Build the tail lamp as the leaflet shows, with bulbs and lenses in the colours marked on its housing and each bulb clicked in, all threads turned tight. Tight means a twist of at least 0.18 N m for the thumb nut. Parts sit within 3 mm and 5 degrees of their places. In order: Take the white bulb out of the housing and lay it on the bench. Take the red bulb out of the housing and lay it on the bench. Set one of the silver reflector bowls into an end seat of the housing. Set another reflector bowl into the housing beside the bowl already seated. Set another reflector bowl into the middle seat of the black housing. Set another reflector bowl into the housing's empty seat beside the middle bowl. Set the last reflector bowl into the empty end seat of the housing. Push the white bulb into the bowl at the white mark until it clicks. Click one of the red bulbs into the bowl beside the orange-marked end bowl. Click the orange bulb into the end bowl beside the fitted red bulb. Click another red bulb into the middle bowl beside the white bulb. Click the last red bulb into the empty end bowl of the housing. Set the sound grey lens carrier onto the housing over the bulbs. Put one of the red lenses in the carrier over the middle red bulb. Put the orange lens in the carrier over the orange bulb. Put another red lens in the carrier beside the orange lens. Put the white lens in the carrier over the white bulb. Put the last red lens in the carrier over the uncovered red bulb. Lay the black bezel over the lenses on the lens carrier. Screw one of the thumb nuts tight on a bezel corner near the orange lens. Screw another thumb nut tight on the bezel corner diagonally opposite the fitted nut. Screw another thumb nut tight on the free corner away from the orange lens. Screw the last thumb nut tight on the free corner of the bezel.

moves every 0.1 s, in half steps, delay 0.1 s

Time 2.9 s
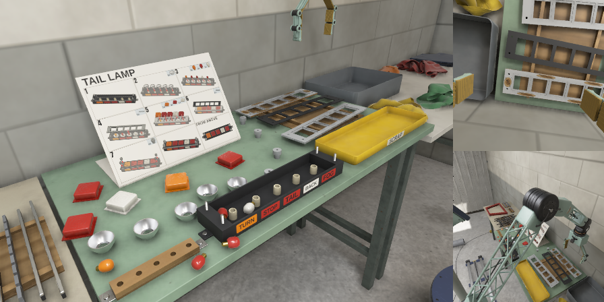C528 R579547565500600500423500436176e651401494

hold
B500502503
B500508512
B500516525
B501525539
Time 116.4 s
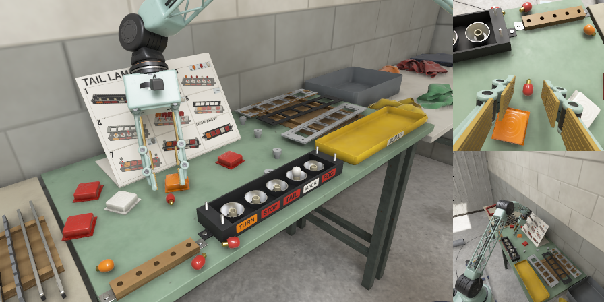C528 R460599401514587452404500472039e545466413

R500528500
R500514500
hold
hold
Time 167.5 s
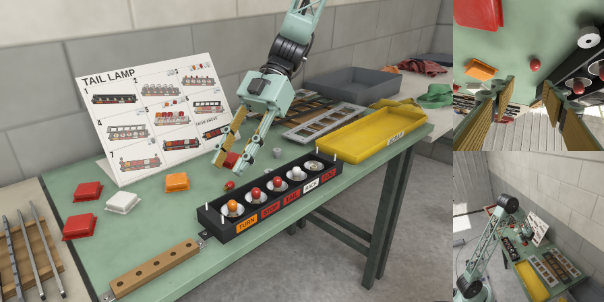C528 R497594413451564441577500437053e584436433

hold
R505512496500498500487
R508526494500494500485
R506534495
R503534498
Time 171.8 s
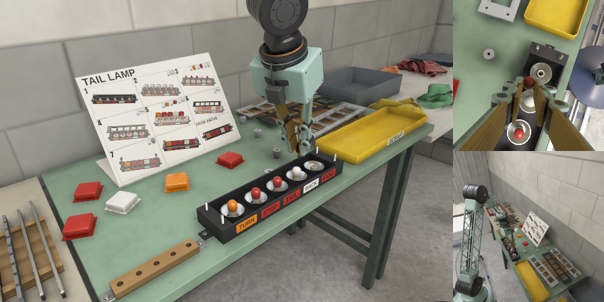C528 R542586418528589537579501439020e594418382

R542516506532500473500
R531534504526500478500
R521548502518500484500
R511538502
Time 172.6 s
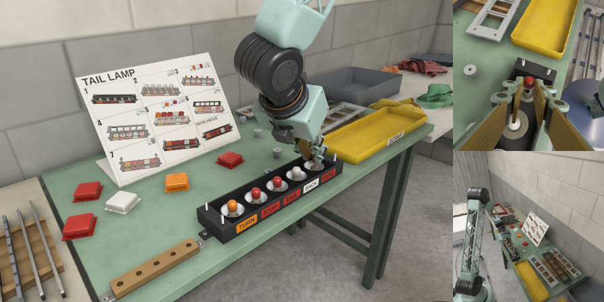C528 R548594419539577551579500439020e578428376

R500510500
R500518500498500501500
R500520500
R500516500
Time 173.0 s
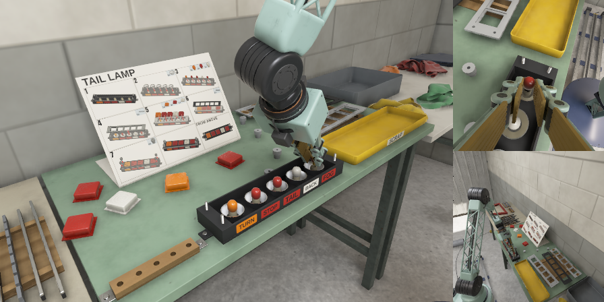C528 R548597419539577550579500439020e575429376

R500508500
hold
hold
R500500500500500500510
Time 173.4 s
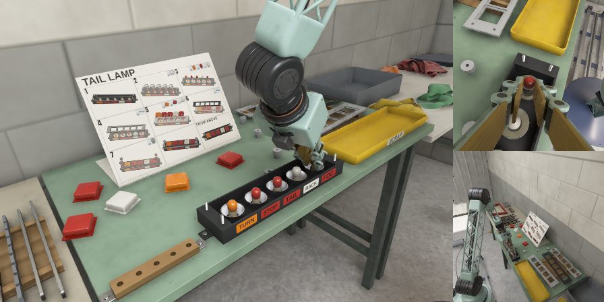C528 R548598419538578550579500439020e575430376

R500500500500500500509
hold
hold
R500500500498500501500
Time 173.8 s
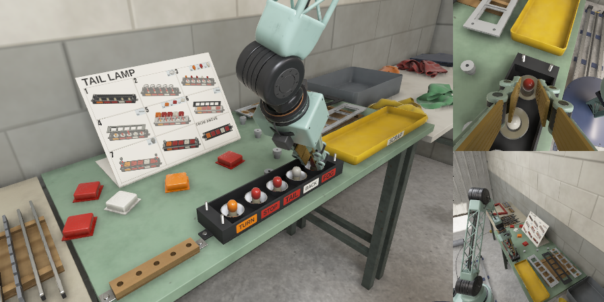C528 R548598419538578550579500439029e575430376

R502500503489500508500
R505498506478500517500
R508496507470500523500
R506498505468500524500
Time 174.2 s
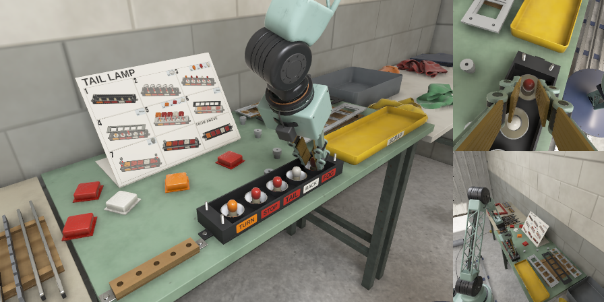C528 R549597420528588537579500439029e584423382

R505500506467500525500
R506502508467500525500
R506500508468500524500
R506500508470502523500
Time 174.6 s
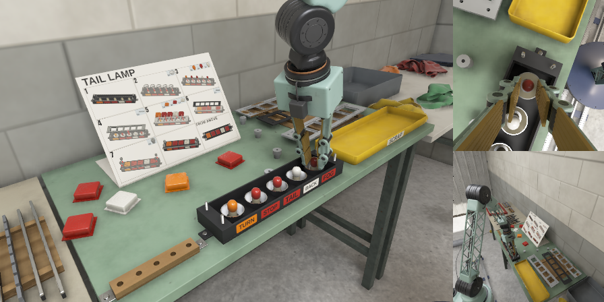C528 R550598421515597519580500440029e599416391

R506502508470502523500
R506502508473500523500
R504500505482500516500
hold
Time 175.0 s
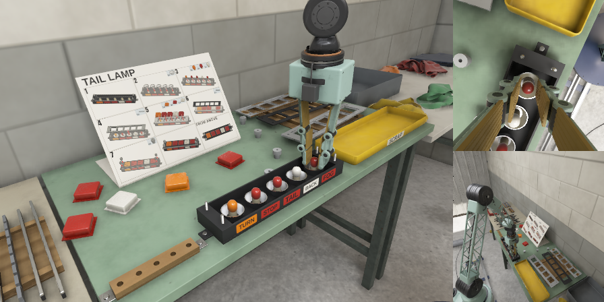C528 R551598423500600501579501439029e609413399

hold
R500500500500500500483
hold
hold
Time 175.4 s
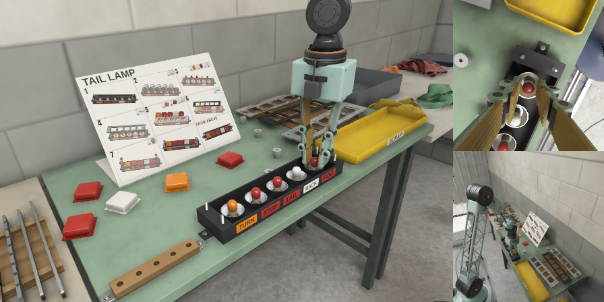C528 R551598423500600500579501439022e609413400

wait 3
R500500500500500500491
hold
hold
R500506500
R500512500
R500516500
R500522500
R500526500
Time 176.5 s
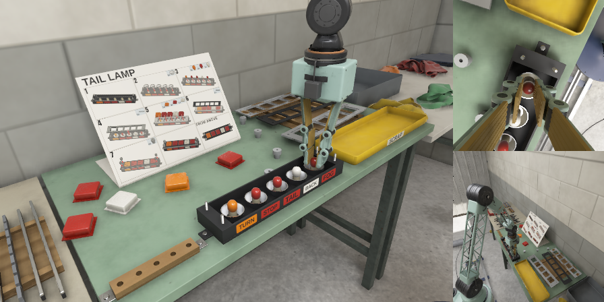C528 R551598423499600500579501439019e609413400

R500530500
hold
R500530500
hold
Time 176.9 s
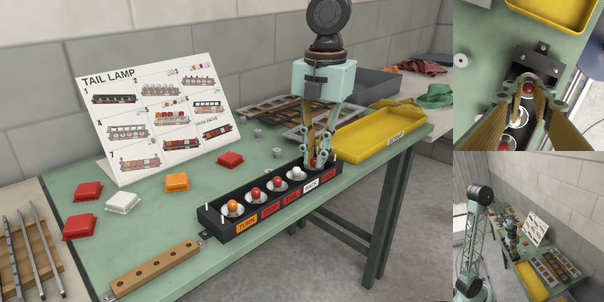C528 R551598423499600500579501439019e608413400

hold
hold
R500516500
R500506500
R500500500
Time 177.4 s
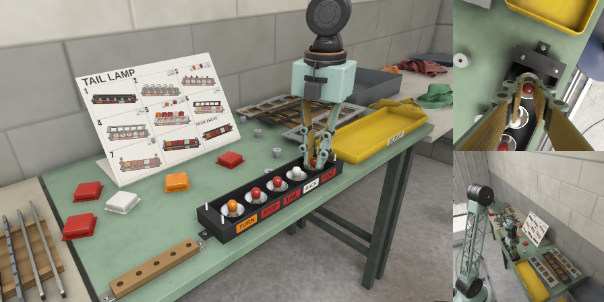C528 R551599423500600500579501439019e608413400

R500498500
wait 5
R500496500
hold
hold
R500496500500500500514
hold
hold
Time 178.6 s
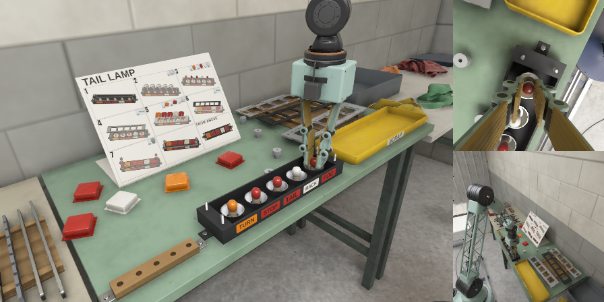C528 R551598423500600500579501439023e609413400

hold
hold
hold
R501484502
R502458503
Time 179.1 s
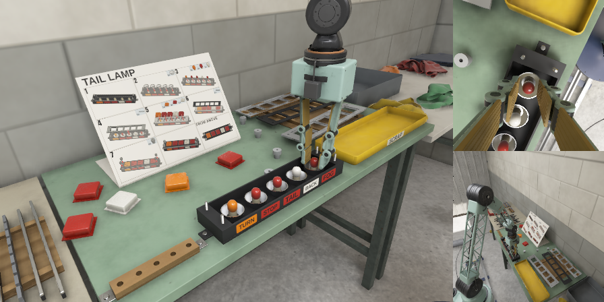C528 R551598423500600500579500439034e610412400

R510442523500502500509
R520448553
R530466583499504498519
R539484598499506498500
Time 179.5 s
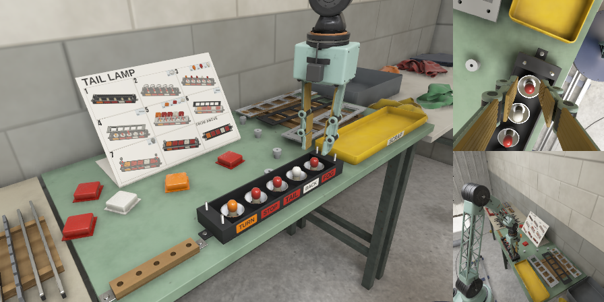C528 R554587430499600500579501438046e620409401

R544496607502508499514
R543500610503508498500
R543502610503508498514
R543504610503506498500
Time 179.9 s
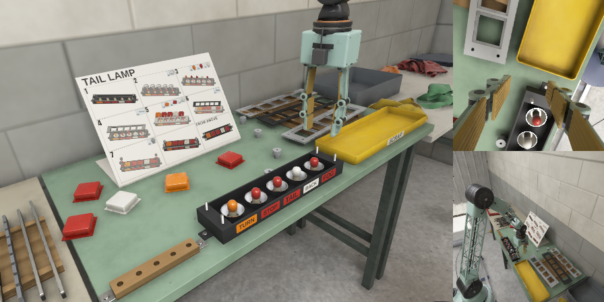C528 R562586452499600498575500434069e623410411

R545502609505506496513
R545500609506506498500
R543502610506506498513
R546502611505506496500
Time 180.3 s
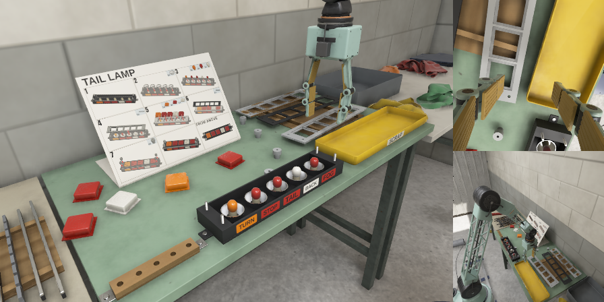C528 R571586474498600498573500431091e626412423

R543510610505508496513
R542522609505508496500
R535538589506506498505
R523552560
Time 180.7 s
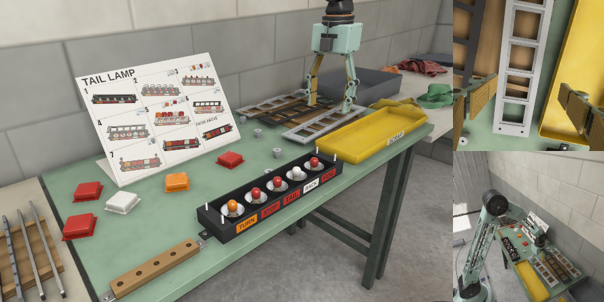C528 R579589496499600498569499428112e627417436

R512546529
R506528511
hold
hold
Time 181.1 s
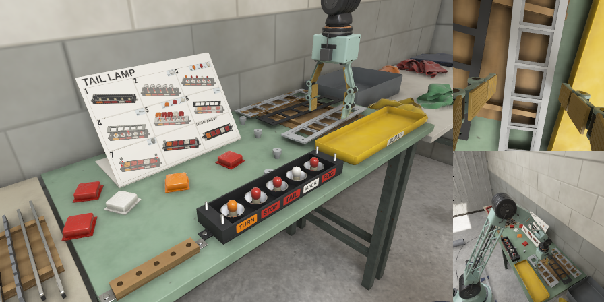C528 R581596502499600499568500427112e625420441

hold
hold
hold
R500502503
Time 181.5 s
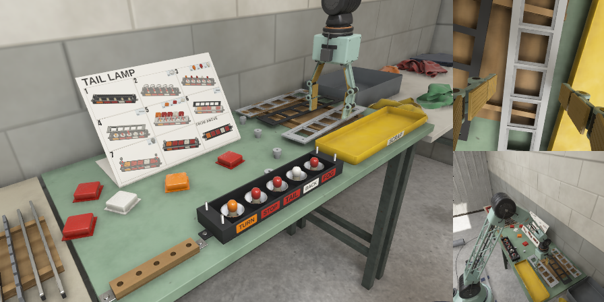C528 R581596502500600500569501427112e625420441

hold
hold
hold
R500516500500500500494
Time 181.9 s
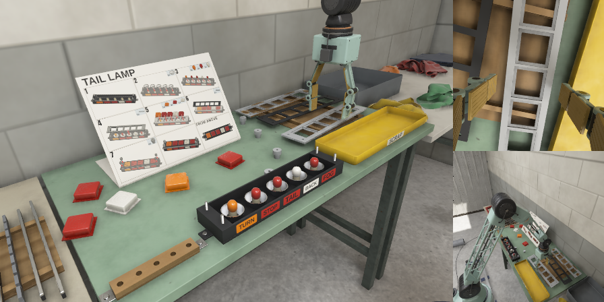C528 R581596502500600501568501427112e624420441

R500530500
R500536500
R499528498
R500516500
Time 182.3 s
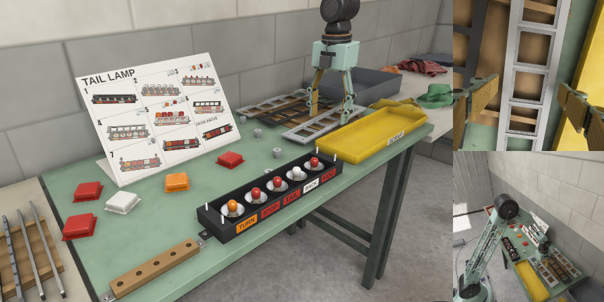C528 R581602502500600500568500427106e622423445

hold
hold
R500498500500500500478
hold
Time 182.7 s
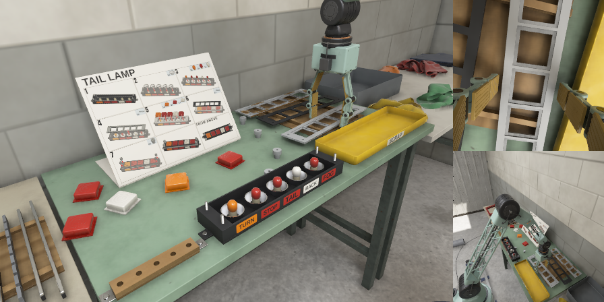C528 R581603502500600500568500427104e621423445

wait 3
R500502500500500500492
hold
hold
R498474497
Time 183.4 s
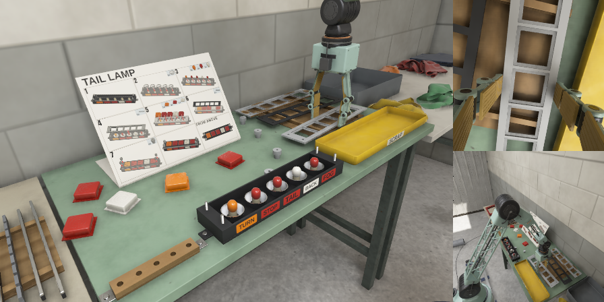C528 R581603502500600500568500427091e622423445

R495446494
R487426477500502500500
R477430460
R462446436
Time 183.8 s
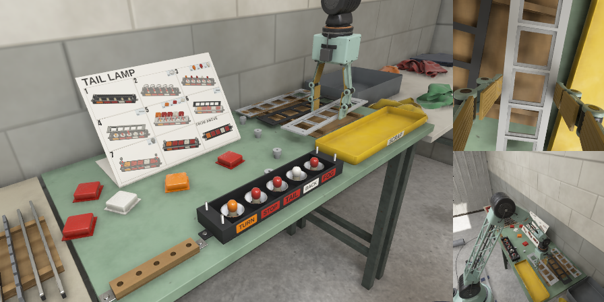C528 R580592499499600501568501426091e626417435

R452462421
R447482410497500500500
R445492404496502501500
R444500402
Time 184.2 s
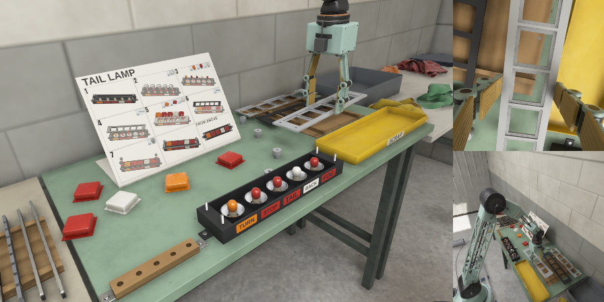C528 R570585482501600502567501426091e624413422

R444500402
R444500399
R444502399495502504500
R442500401
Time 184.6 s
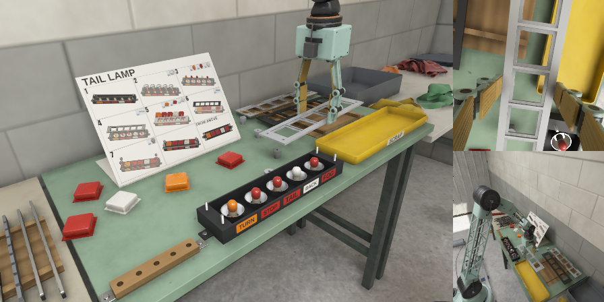C528 R557585459501600502566501425091e619411412

R444500402
R442502401496500501500
R442502401496502501500
R442500401
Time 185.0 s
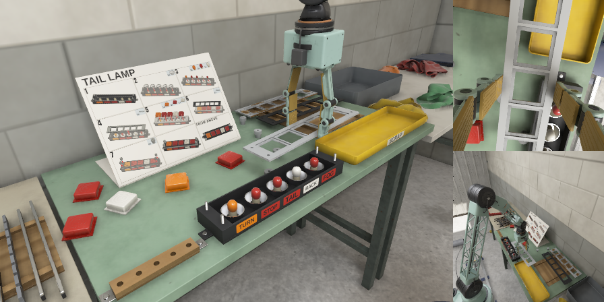C528 R547585441501600502566501425091e614411403

R442500401
R442502401495502504500
R442502401
R442502401
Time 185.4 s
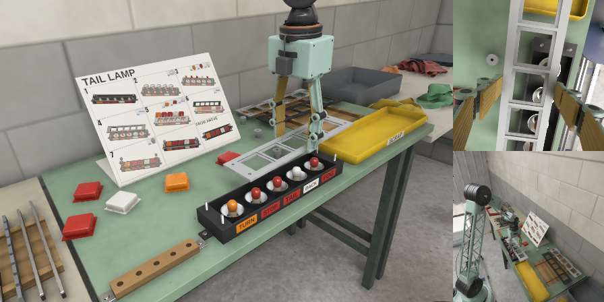C528 R534585418501600503564502423091e608412394

R446506405494500502500
R457522427
R471536452
R486530478
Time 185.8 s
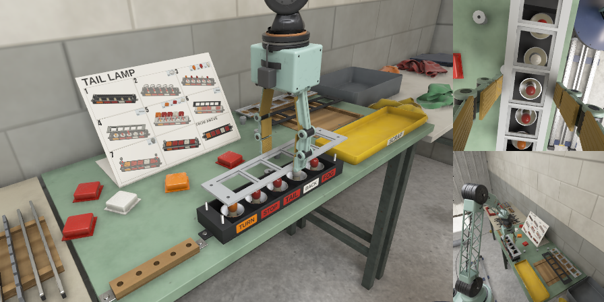C528 R526588404501600502564501423091e601415388

R497512492
hold
R500500500
R500500500500502500500
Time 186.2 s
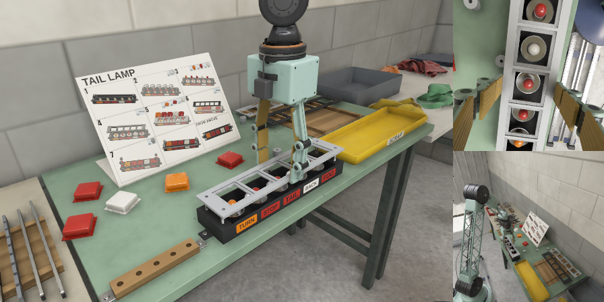C528 R525590402500600500564500423091e600415388

R500502500
R500506500502502499500
R500508500
R500510500
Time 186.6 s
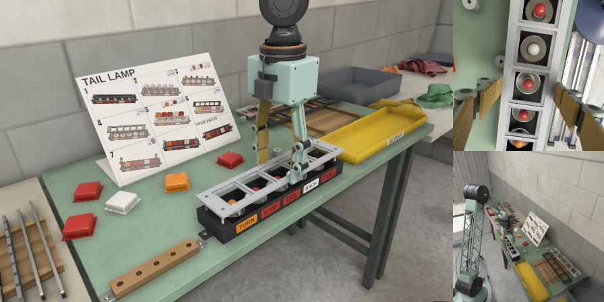C528 R525591402500600500563500422091e599416388

R500510500
R500508500
R501504502
hold
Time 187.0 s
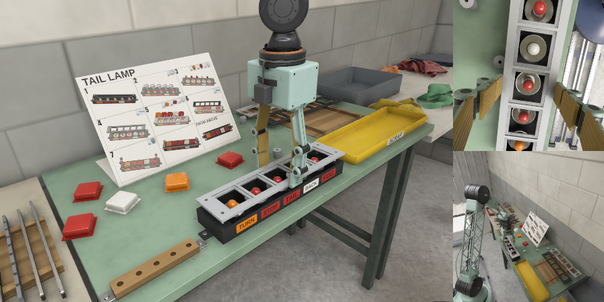C528 R525593402500600500563500422091e597417388

R500500500500500500500
hold
R500500500
R501508502
R501518502
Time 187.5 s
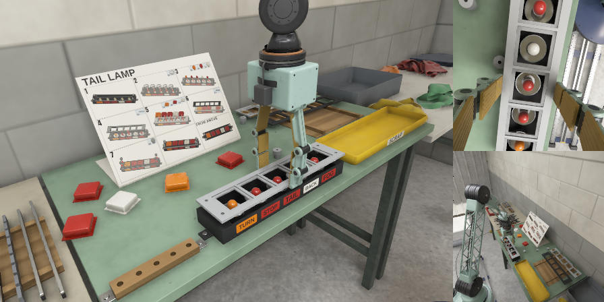C528 R525595402500600500563500422091e597417389

R500522500
R500520500
hold
hold
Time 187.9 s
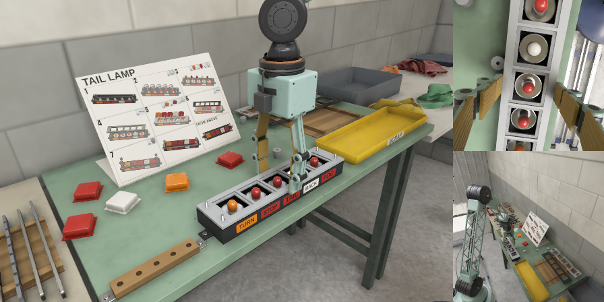C528 R525598402500600500563500422091e594418389

hold
hold
R500500500500500500511
hold
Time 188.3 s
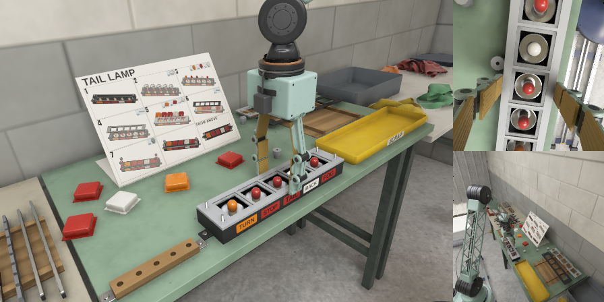C528 R525598402500600500563500422098e594419389

hold
hold
R500486500
R500460500
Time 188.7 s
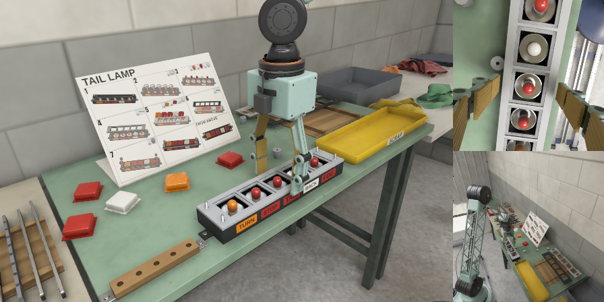C528 R525597402500600500563500422102e595418389

R498434501
R491422502500502500500
R481418502
R468418501499504498500
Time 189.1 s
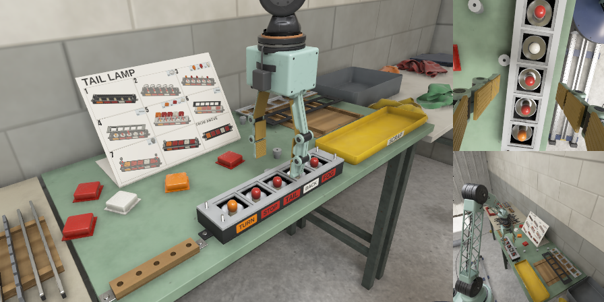C528 R523582402499600501562501422102e605413387

R450426503499506498497
R429438506499510498500
R412456506500512497495
R398478507500512500500
